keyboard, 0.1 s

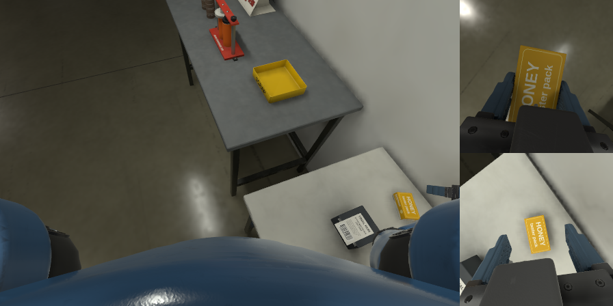R 717 674 225, 9 89 44, 99 -5 -11, 81. L -795 565 173, -30 91 27, 66 0 75, 62. Base. Head 0 61. Camera 1654, 0 88 48, 100 0 0

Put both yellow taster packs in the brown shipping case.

R> a1 f24 j1 L> x16
